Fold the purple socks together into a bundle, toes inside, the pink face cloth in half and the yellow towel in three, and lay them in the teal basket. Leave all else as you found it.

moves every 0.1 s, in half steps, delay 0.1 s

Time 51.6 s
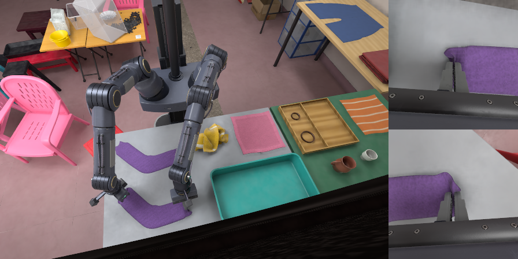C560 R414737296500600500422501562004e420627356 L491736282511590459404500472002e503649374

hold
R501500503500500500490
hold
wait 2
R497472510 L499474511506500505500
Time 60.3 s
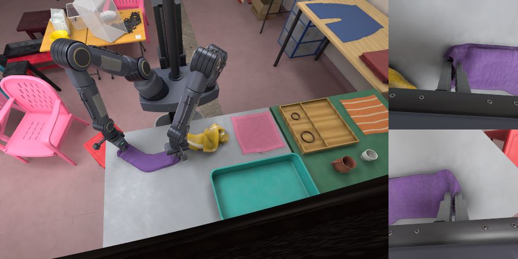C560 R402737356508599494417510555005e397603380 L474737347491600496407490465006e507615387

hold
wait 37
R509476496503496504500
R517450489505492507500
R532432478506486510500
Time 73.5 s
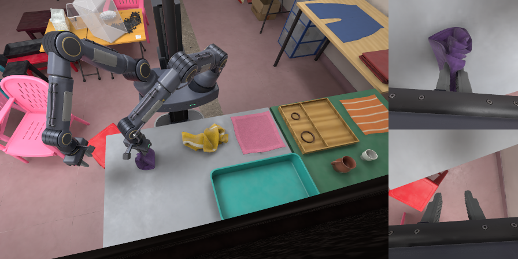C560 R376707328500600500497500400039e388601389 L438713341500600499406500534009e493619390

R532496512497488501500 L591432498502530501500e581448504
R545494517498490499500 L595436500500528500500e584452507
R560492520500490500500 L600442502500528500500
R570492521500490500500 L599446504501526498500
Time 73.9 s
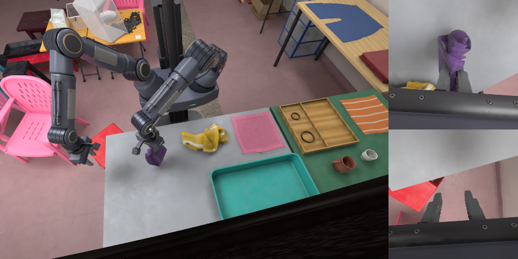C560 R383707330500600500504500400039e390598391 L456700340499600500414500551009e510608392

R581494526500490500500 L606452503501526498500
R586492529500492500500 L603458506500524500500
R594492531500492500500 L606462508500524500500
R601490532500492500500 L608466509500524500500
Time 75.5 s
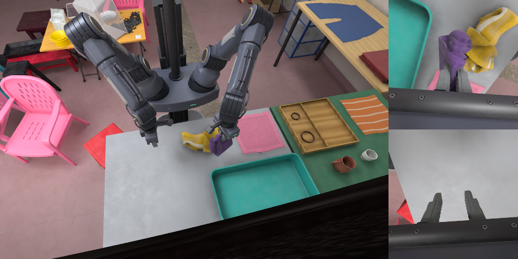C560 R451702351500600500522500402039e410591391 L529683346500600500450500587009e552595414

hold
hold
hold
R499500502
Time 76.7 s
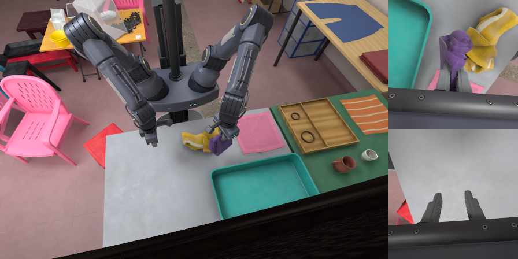C560 R451703351500600500522500403039e410591391 L529683346500600500450500586009e552595415

hold
B500501500
B500508500
L499498502499502502500 B500520499
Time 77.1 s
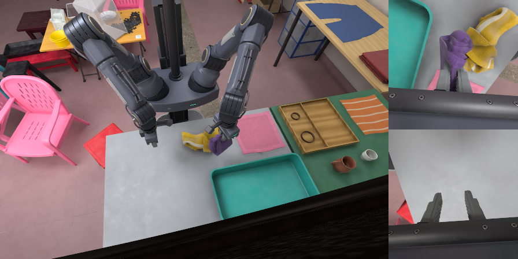C560 R451703351500600500522500403039e411591392 L529683346500600500450500586009e553595415

R504498502 B501534498
B501547498
B502556498
B502563497
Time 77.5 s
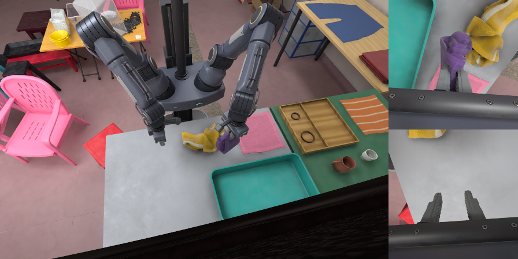C560 R466703354500600500522500402039e428591395 L544683349500600500450500587009e571594418

B502566496
B501565497
B501561497
B501556498
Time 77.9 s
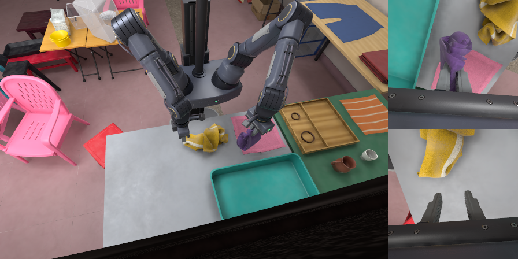C560 R491703359500600500521500402039e453591401 L569683353499600500451500587009e596594422

B501546498
L497498501 B501535499
B501521499
L493498501499502497500
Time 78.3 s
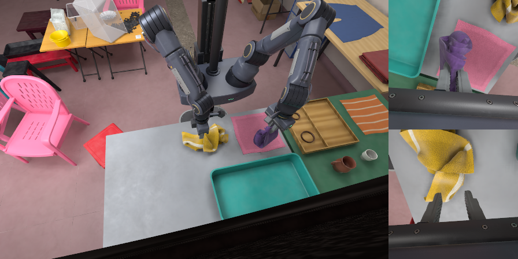C560 R508702363500600500520500402039e468591404 L586683356499600500452500588009e611594425

hold
hold
L501498503
hold
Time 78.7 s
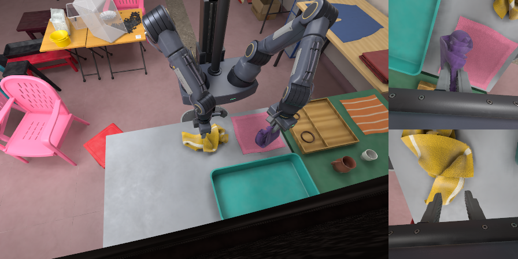C560 R508703363500600500520500402039e468591404 L586683356500600500452500588009e611594425

hold
hold
hold
hold
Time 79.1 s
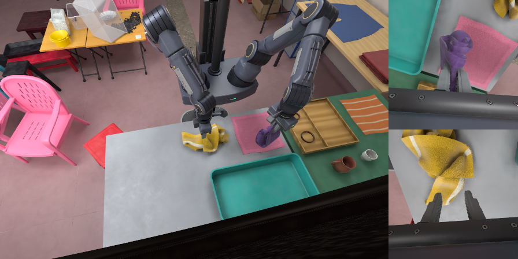C560 R509703363500600500520500402039e468591404 L587683356500600500452500588009e611594425

hold
hold
hold
hold
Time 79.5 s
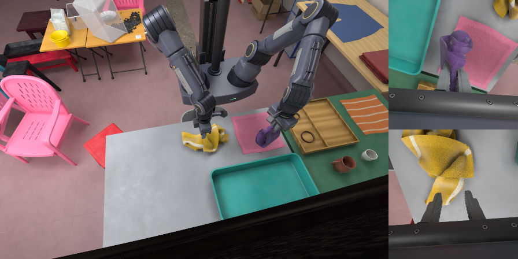C560 R509703363500600500520500402039e468591404 L587683356500600500452500588009e611594425

hold
hold
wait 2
L505498498
L525498482498506499500
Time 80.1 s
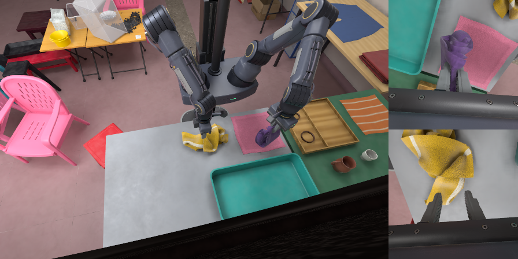C560 R508703363500600500520500402039e468591404 L587683356500600500452500588009e611594425

L550500460495512497500
L569504441492518498500
L576506427490522497500
L579508417490524497500
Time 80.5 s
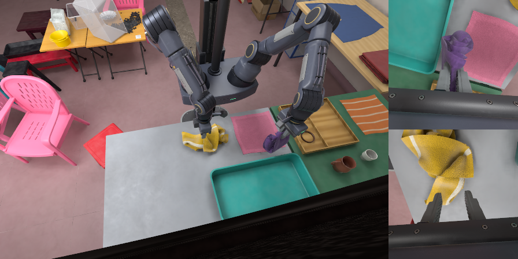C560 R509703363500600500520500402039e468591404 L599683345501600495462505592009e615599420

L575510413489524494500
L567514409487524495500
L559516404485524494500
L545524404482518495500
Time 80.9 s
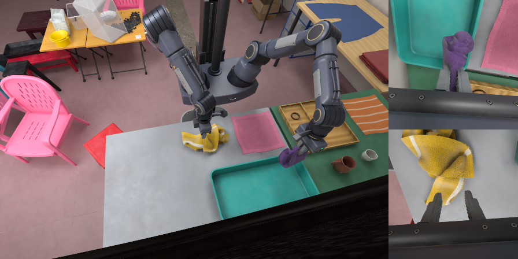C560 R509703363500600500520500402039e468591404 L614686326503599488477513597009e618609410

L531532406480508494500
L521544407479502496500
L512554412479500496500
L506566431479500496500
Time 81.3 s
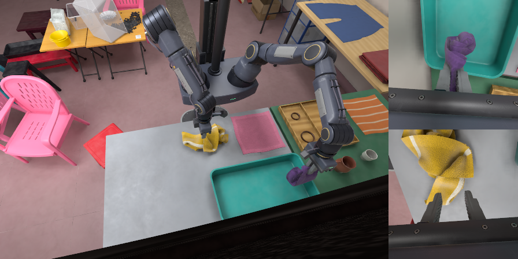C560 R509703363500600500520500402039e468591405 L619695307505597476481525595009e617622399

L501572451479500496500
L499576475486500497500
L497576496
L494572520502502501500
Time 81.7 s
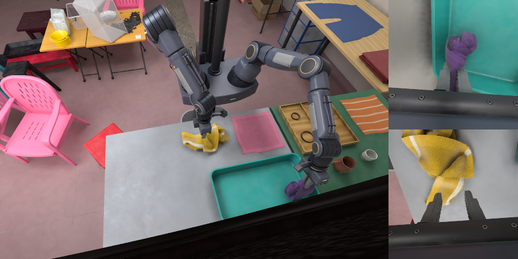C560 R509703363500600500520500402039e468591405 L620711301507594467481533592009e617630395

L492564537506502501500
L489558551509500500500
L488550557511500501500
L488542554510502503500
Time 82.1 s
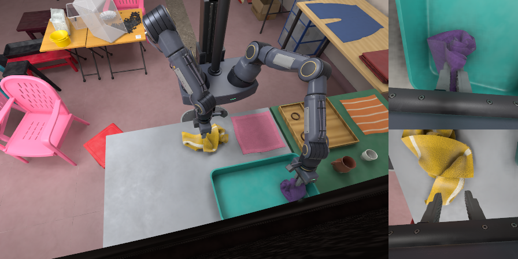C560 R509703363500600500520500402039e468591405 L618724310506596473481528594009e618630395

L489540551512502504500
L490536545512500502500
L492532541511500501500
L493518526
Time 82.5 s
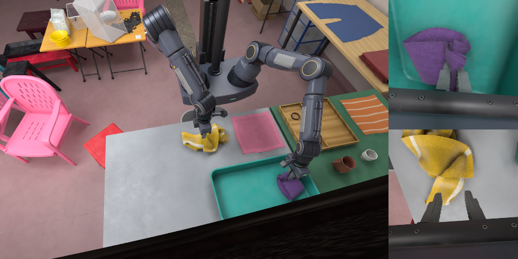C560 R509703363500600500520500402039e468591404 L616731318504598480481521596009e619631396

hold
L498498504
hold
L499498502502500501513
L499496502
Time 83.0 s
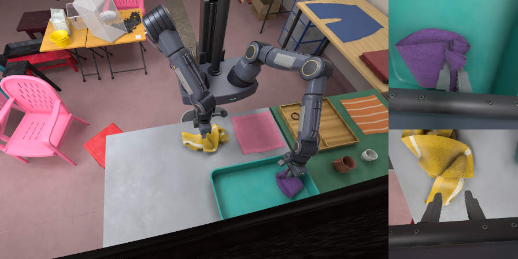C560 R509703363500600500520500402039e468591404 L615732320504598481480519596009e619630396

L500494504500500500531
L500486504
L500476504
L496454507
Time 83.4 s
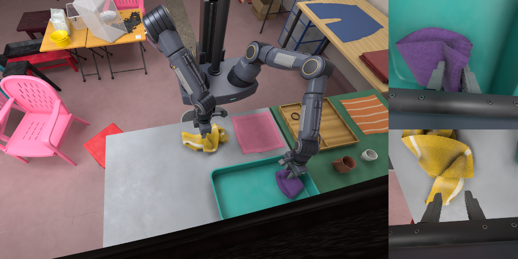C560 R509703363500600500520500402039e468591404 L616731321504598481480519596035e619630396

L496432512
L497414514
R503498504 L496418521
R522502509500502500500 L496436538506502501500
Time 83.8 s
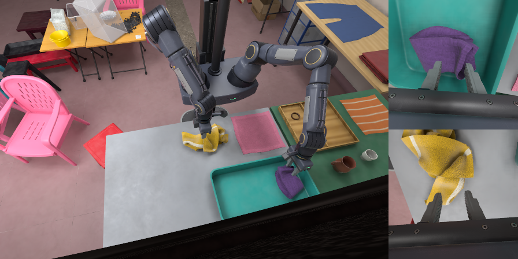C560 R509703363500600500520500402039e468591404 L615715323504598481480519596040e619619403

R547504518 L496456559512502502500
R578508527500504500500 L500474574514502503500
R599510535 L502482582514504503500
R610512539500504500500 L505488586512504502500
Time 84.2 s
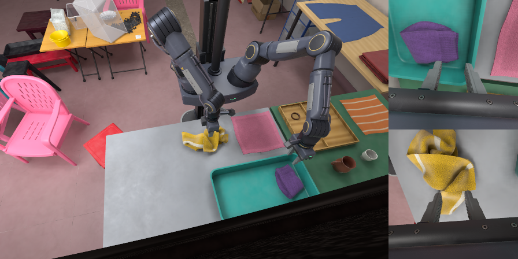C560 R520704366500600500518500402039e473591402 L614708335502599488482512598040e621613409

R609514538 L502490587512502502500
R605518536498504499500 L501492593512502502500e518472548
R601522536 L502496600514504503500
R585528531 L502506600
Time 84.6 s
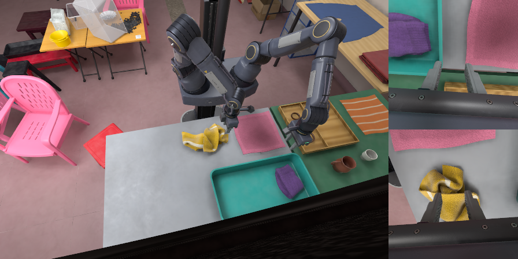C560 R545708375500600499516500401039e493595396 L615707356500600498484502599040e625604421

R570532525 L500518595
R557538520 L498534591
R548540516 L497544584
R540546514 L498552582
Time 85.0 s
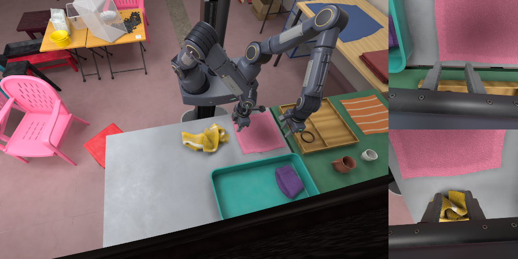C560 R558716379500600499516500401039e506600393 L615713374500600500485500599040e626600430

R534546513 L499554576
R526540511 L497552566
R517532507 L497544555
R507520504 L497526532
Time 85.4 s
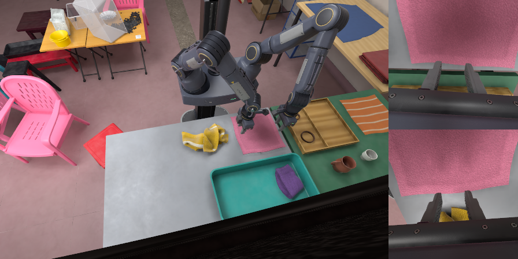C560 R564724381500600500516500401039e515605391 L615724388500600500485500599040e627600430

hold
hold
L497498501
hold
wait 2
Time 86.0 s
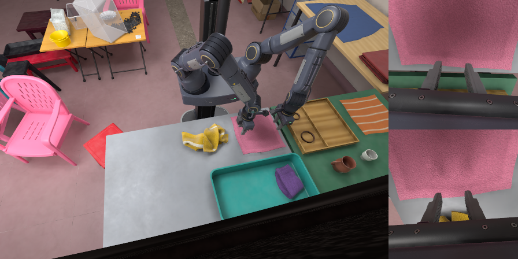C560 R564726381500600499516499401039e516606391 L615725389500600500485500599040e627600430

R497498501 L498500499
hold
L497498501
hold
hold
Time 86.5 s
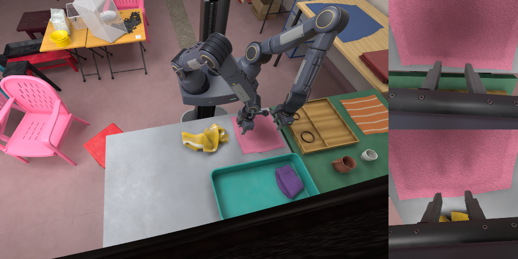C560 R564725381500600499516499401039e516606391 L615725389500600500485500599040e627600429

R499518502 L497520505500498500500
R499538502500498500500 L500538509500496500500
R500548500500496500500 L500548509500496500500
R500542500500496500500 L500542504500496500500
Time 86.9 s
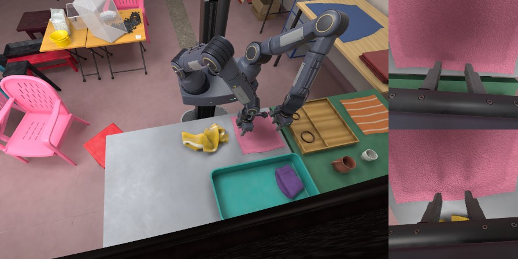C560 R564732381500600500517500401039e519609389 L615732390500600500483500598040e627604424

R499534502 L496534503
R498528504 L497526501
R497516501 L499514502
L499506502
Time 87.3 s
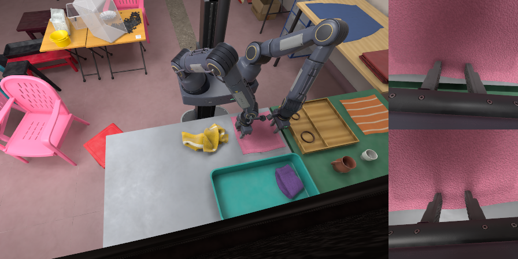C560 R565737381500600499518499402039e522613388 L615737390500600500482500598040e627607420

R497506501500500500490 L499506502500500500490
R497506501500500500490
R497506501500500500490
hold
hold
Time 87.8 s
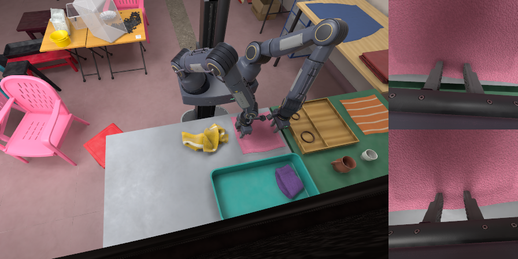C560 R565737381500600499518499402029e522613388 L615737390500600500482500598030e627607420

hold
R496506503500500500490 L499506502500500500490
R496506503500500500490 L499506502500500500490
R496506503502500501503
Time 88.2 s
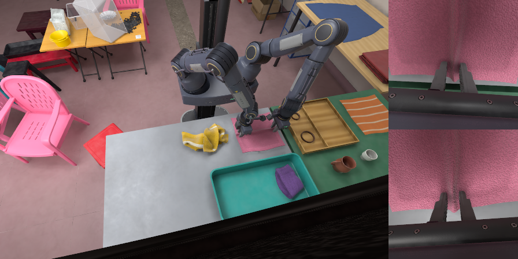C560 R565737381500600499518499402019e522613388 L615737390500600500482500598020e627607420

hold
R496506503500500500490 L498506504500500500490
R496506503500500500490 L498506504500500500490
R496506503500500500490 L498506504500500500490
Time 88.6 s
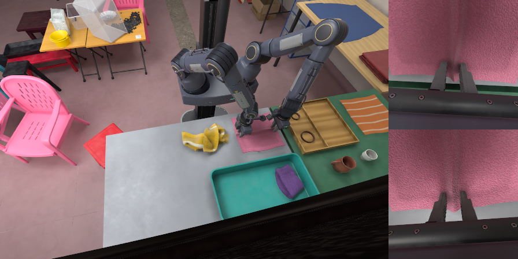C560 R565737381500600500518500402022e522613388 L615737390500600499482500598016e627607420

hold
hold
hold
R497506501500498500494 L501506503501500498495
R497506501500498500494 L501506503501500498495
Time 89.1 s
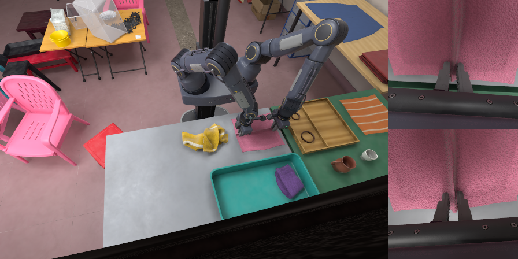C560 R565737381500600499518499402012e522613388 L615737390500600499482501598011e626607420

R496506503502500501494 L499506502502500501495
hold
hold
hold
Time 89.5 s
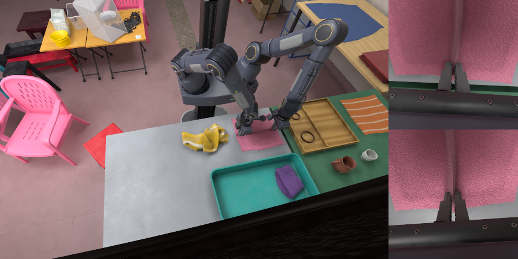C560 R565737381500600500518500402005e522613387 L615737390500600500482500598005e627607420

hold
R496506503500500500490
L500506504500500500490
hold
hold
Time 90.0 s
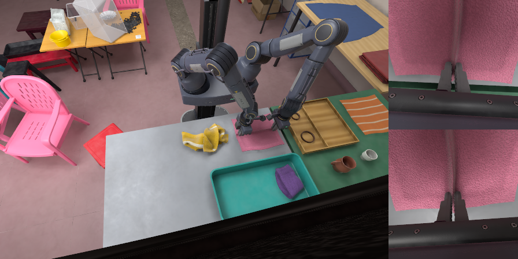C560 R565737381500600500518500402004e522613387 L615737390500600500482500598005e627607420

hold
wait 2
R496478500 L498476499
R493448496 L497446496
R488420492 L491420491
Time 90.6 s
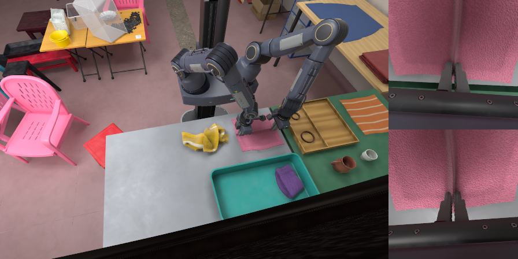C560 R564734381500600500518500402004e519610388 L615734390500600500482500598004e627604424

R482410486 L486412488
R478410477 L483410480
R474414471 L478412473
R467414460 L470414462
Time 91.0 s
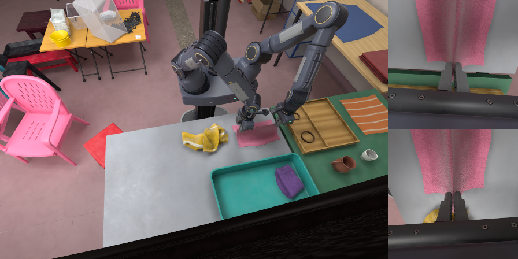C560 R562718378500600500518500402004e509603391 L613719387500600500482500598004e625597433

R455412447 L461412448
R445420436500498500500 L452418437
R442432429 L446430431501498498500
R438440423 L440440424
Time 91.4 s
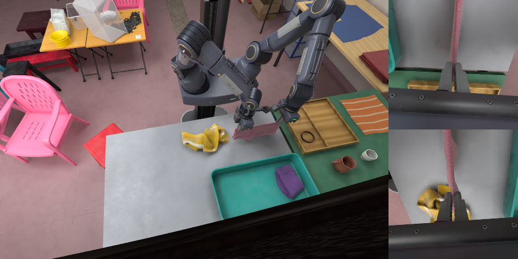C560 R553700366501600500519500402004e492596394 L604700376499600500482500598004e620594435

R434448419 L436448419
R433460416 L437458418
R434466414499498502500 L435466417498498499500
R439474421 L440476424
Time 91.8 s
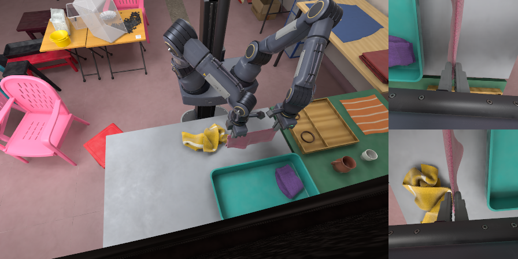C560 R540690349501600500519500402004e484597393 L591689359500600500481500598004e614597423

R449484438 L451486438
R470492466 L474494464
hold
hold
